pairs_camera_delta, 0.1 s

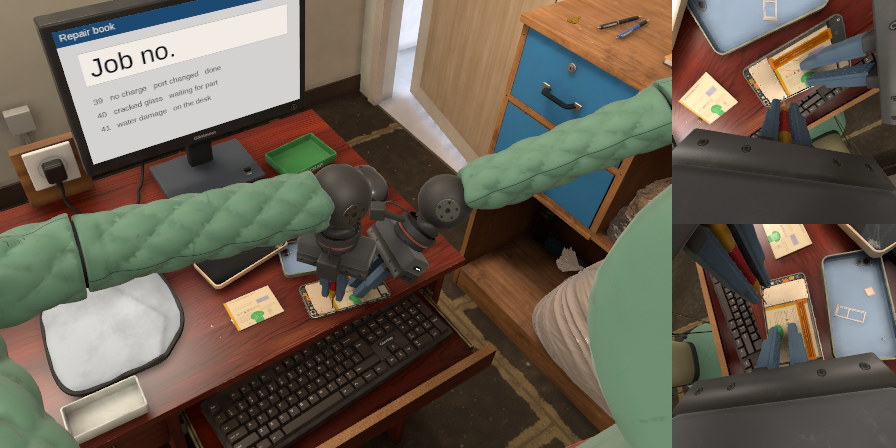R 39 106 1027, -65 68 33, -37 -67 64, 13. L -4 107 974, -4 70 71, 94 26 -20, 13. Base. Camera 824, 4 -70 -71

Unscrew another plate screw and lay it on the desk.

R: position x=+0 y=+4 z=+3 rotation rx=+0.1 ry=+0.3 rz=-0.3 grip=+1 | L: position x=+0 y=-1 z=-1 rotation rx=+0.2 ry=+0.3 rz=-0.2 grip=-13 | base forward=+0 left=+0 turn_left=+0.0
